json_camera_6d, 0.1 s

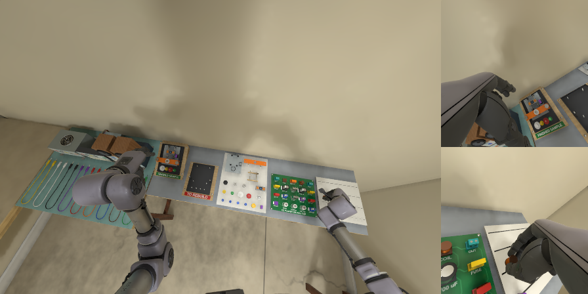R 576 269 799, 0 43 90, 86 -46 22, 10, tips 14 33 124, 21 59 126, 5 58 125, -12 41 57, -27 39 53. L -290 81 579, -7 38 92, -5 92 -38, 96, tips 15 12 123, 26 -105 124, 5 -106 125, -16 -106 122, -40 -102 103. Base. Head -6 64. Camera 930, 0 -43 -90
{"right": {"position": [0.576, 0.269, 0.799], "rotation": [-0.507, -0.776, 0.375, 0.862, -0.459, 0.216], "gripper": 0.010, "thumb": [0.014, 0.033, 0.124], "index": [0.021, 0.059, 0.126], "middle": [0.005, 0.058, 0.125], "ring": [-0.012, 0.041, 0.057], "little": [-0.027, 0.039, 0.053]}, "left": {"position": [-0.290, 0.081, 0.579], "rotation": [0.996, 0.077, 0.042, -0.055, 0.922, -0.383], "gripper": 0.096, "thumb": [0.015, 0.012, 0.123], "index": [0.026, -0.105, 0.124], "middle": [0.005, -0.106, 0.125], "ring": [-0.016, -0.106, 0.122], "little": [-0.040, -0.102, 0.103]}, "base": [0.000, 0.000, 0.000], "head": [-0.099, 1.122]}

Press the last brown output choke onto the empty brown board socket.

{"right": {"position": [0.537, 0.246, 0.803], "rotation": [-0.508, -0.775, 0.376, 0.861, -0.459, 0.218], "gripper": 0.000, "thumb": [0.016, 0.048, 0.119], "index": [0.020, 0.050, 0.123], "middle": [0.005, 0.053, 0.123], "ring": [-0.012, 0.043, 0.056], "little": [-0.027, 0.039, 0.052]}, "left": {"position": [-0.290, 0.080, 0.578], "rotation": [0.996, 0.077, 0.042, -0.055, 0.922, -0.383], "gripper": 0.096, "thumb": [0.015, 0.012, 0.123], "index": [0.026, -0.105, 0.124], "middle": [0.005, -0.106, 0.125], "ring": [-0.016, -0.106, 0.122], "little": [-0.040, -0.102, 0.103]}, "base": [0.000, 0.000, 0.000], "head": [-0.099, 1.122]}
